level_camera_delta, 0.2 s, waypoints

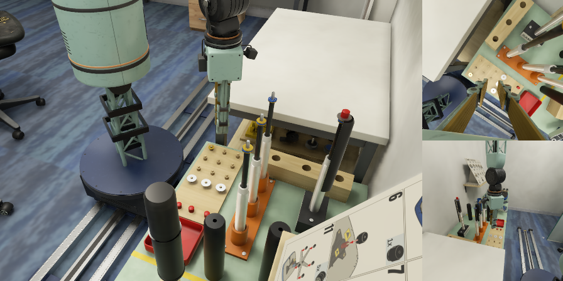R 30 569 744, 0 100 -1, 9 -1 -100, 32. Base. Camera 799, 0 65 76, 100 0 0

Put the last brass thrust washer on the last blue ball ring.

R489539537501483500500 B500500500
